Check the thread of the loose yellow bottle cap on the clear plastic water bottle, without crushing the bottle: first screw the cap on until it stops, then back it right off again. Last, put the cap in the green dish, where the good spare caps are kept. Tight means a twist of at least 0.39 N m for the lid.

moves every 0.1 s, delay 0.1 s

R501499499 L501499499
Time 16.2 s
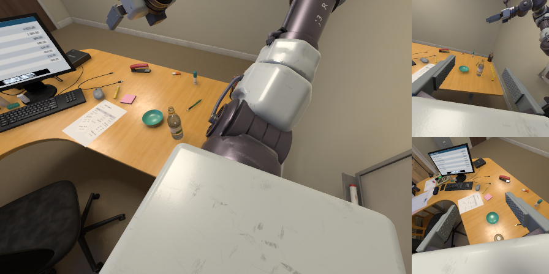C556 R446545375433550555564502577104e553507350 L385567262544507590590502456104e397571147

R501501499 L501501499
R501506499e498506500 L501506499e499507501
R501514499e498515500 L501514499e499515501
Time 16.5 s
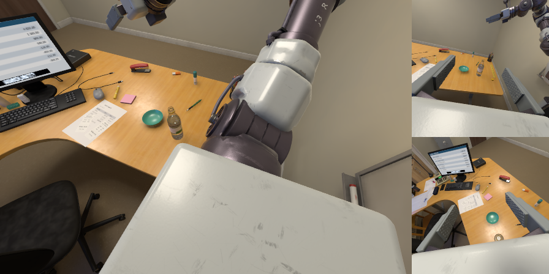C556 R446545375433550555564502577104e553507350 L385567262544508590590501456104e397571147

R501522499e498522500 L501522499e499523501
R501527499e498526502 L501527499e500526501
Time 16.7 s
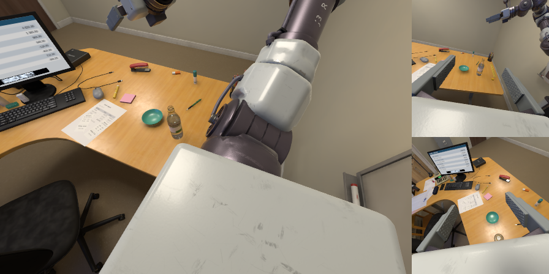C556 R446545375433550555564502577104e552507350 L385567262544508590590501456104e397571147

R501529499e498527503 L501530499e500527501
R501528499e498526503 L501528499e500526502
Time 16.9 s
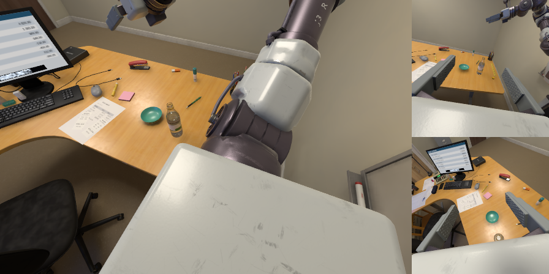C556 R446545375433550555564502577104e553508350 L385567262544508590590501456104e397571147

R501523499e498523501 L501523499e499524502
R502523499e498523500 L501522499e499524502
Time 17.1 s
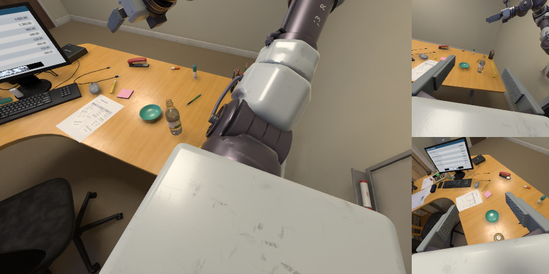C556 R446546375433550555564502577104e552508350 L385568262544508590590501456104e397571147

R502523499e499523500 L501523499e499524501
R501523499e499523500 L501523499e499524501
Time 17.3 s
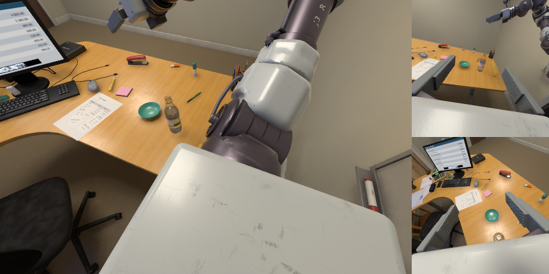C556 R446546374433550555564502577104e552508350 L385568262544508590590501456104e397571147

R501523499e498523501 L501524499e499524501
R501521499e498522500 L501522499e499523501
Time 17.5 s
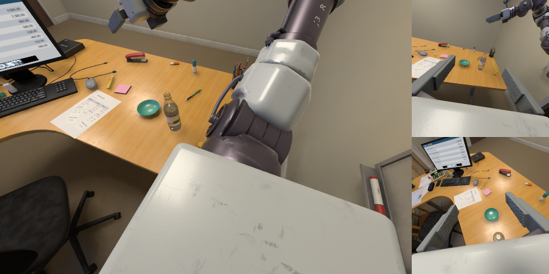C556 R446546375433550555564502577104e552508350 L385568262544507590590501456104e397571147

R501521499e498522500 L501521499e499523501
R501517499e499520498 L501517499e499522502
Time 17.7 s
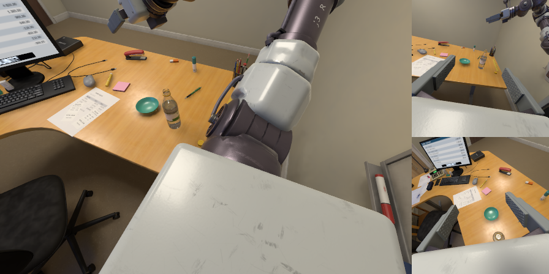C556 R446546375433550555564502577104e552509350 L385568262544507590590501456104e397572147

R501511499e499514498 L501511499e499515502
hold
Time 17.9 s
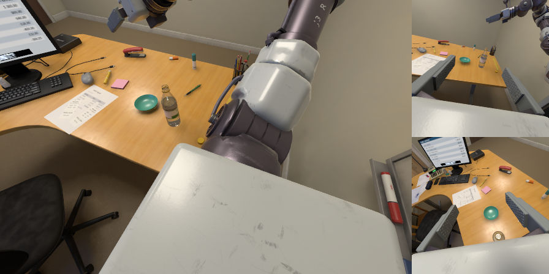C556 R446546375433550555564502577104e552508350 L385568262544508590590501456104e397571147

hold
hold
